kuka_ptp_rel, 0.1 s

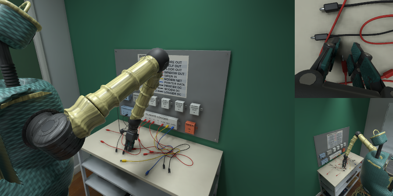R joints 119 15 24 117 -62 -17 -41, 598 -67 25, -5 23 -97, 98 21 0, 28. Torso joints 709. Camera -180 -747 766, 79 52 -34, 54 -84 -2

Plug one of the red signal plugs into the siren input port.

PTP_REL {A1 0.24, A2 0.26, A3 0.11, A4 0.15, A5 0.10, A6 -0.26, A7 -0.16}
